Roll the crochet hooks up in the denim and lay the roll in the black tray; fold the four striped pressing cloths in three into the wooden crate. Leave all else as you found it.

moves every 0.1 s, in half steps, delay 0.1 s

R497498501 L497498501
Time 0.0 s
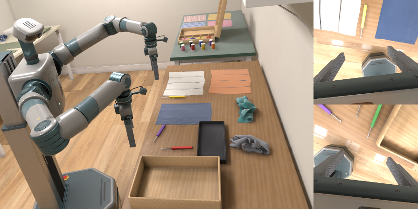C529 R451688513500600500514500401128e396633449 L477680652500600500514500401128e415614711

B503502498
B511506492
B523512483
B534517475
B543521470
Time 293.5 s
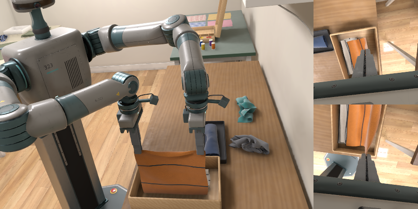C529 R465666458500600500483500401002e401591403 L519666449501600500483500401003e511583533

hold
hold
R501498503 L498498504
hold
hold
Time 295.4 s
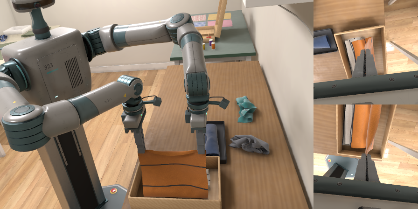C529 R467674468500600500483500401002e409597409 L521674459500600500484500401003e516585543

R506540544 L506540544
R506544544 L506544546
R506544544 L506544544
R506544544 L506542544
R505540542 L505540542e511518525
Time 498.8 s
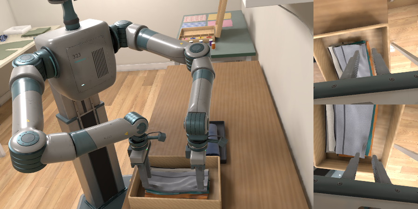C529 R467703461501600500483500401041e396619418 L518703453500600500483500401041e531610535

R509428539499500502505 L513432554500500500505
R509430543e537462506 L516434562
R509436543501500503504e538464508 L516438562500500500505
R508448536e530472507 L514452552
R505462528e522480505 L509464539
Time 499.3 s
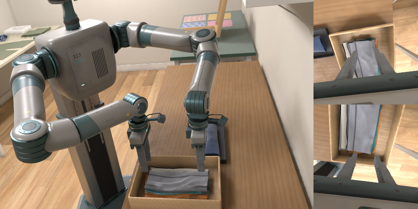C529 R469688469500600500483500401050e402611419 L521689464501600499483499401051e540600546

R502480516500500500500 L503482523
R499490506
hold
L499498502
hold
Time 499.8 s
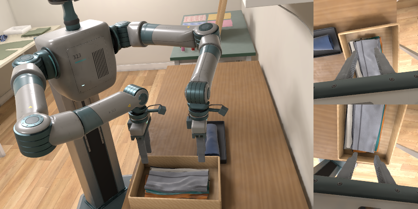C529 R470684472500600500483500401050e403610420 L522686468500600500483500401051e541599549

hold
hold
R496494500500500500508 L499494513500500500508
R492490499500500500516 L499490526500500500516
R487482494500502500500 L501482547
R481474494500504500508 L501476566500500500508
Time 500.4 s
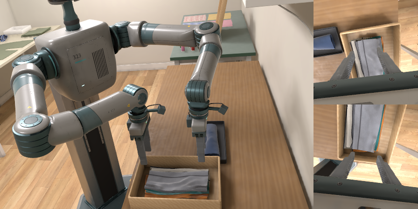C529 R469683471500600500483500401066e402609419 L522685471500600500483500401067e543597552

R476468489500506500500 L504468585
R473464488500508500508 L504464598500500500508e535470579
R472462485500508500500 L507464606
R470462484500508500508 L508466611502500501508
R472466485500506500500 L508470609
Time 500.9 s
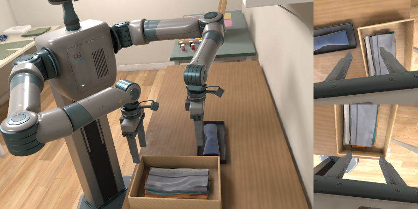C529 R463676468500600500478500403090e396605417 L524678492501600499483499401090e551591571

R473468486500506500504 L510474605502500501503
R475472487500506500500 L512480600
R475474487500506500503 L515484599502500501504
R475478487499506502500 L516486601e513490598
R475478487499506502504 L518486607502500501503
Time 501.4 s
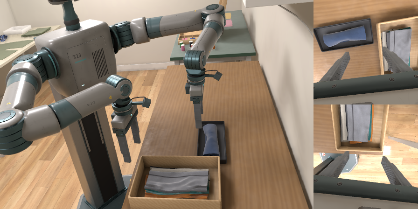C529 R458670465500600500473500404097e389601415 L526673515501600499483499401097e555589593

R476478485500506500500 L518486611
R475478487500506500503 L519486616502500501503
R473478486500508500500 L520486618
R473478486500508500504 L521488621502500501504
R474478484500506500500 L520490623
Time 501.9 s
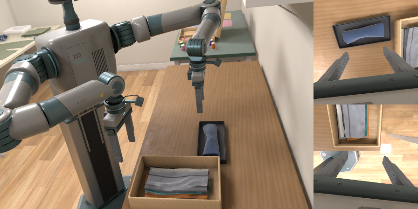C529 R453665461500600500468500405107e383599413 L531671540500600499483499401107e554590621

R474478484500506500503 L521490621502500501503
R476478485500506500500 L520488618
R476480485500508500504 L519488616503500499504
R476482485 L518490613
R476484485499506502503 L516492608503500499503
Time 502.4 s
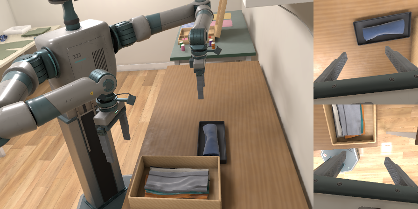C529 R448661458500600500463500407114e376596412 L535669566500600500483500401114e545594650

R478484486 L517492600
R481484489500506500503 L516492592500498500504
R483486490 L514492583
R484488491500504500504 L510494575502500501503
R486490492500504500500 L507494562
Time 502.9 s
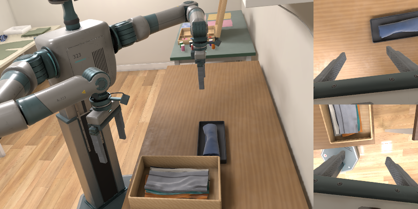C529 R444658455500600500460500408124e371595412 L539668586500600499483499401124e532600671

R488492492500504500503 L508494552503500499504
R490494493 L505496537
L502496525
L500498515
hold
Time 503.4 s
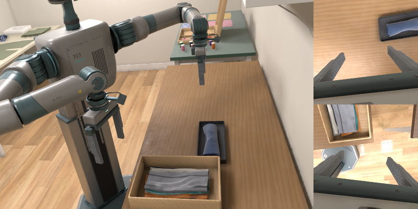C529 R443657454500600500458500409127e369594412 L540667594500600500483500401128e526602678

L497498501
hold
hold
hold
R496498500
R494500499
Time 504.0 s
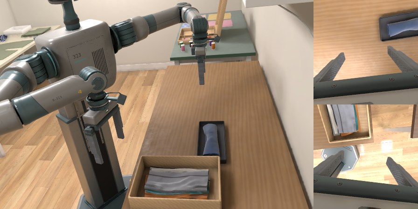C529 R443657454500600500458500409127e369594412 L540667594500600500483500401128e526602678

hold
hold
hold
hold
hold
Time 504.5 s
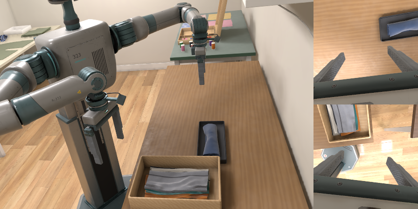C529 R442657454500600500458500409127e369595412 L540667594500600500483500401128e526602678

hold
hold
hold
hold
hold
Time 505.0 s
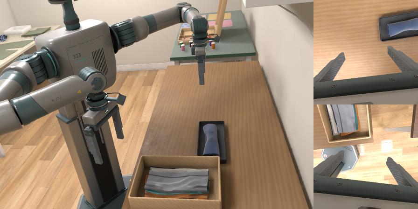C529 R442657454500600500458500409127e369595412 L540667594500600500483500401128e526602678

done
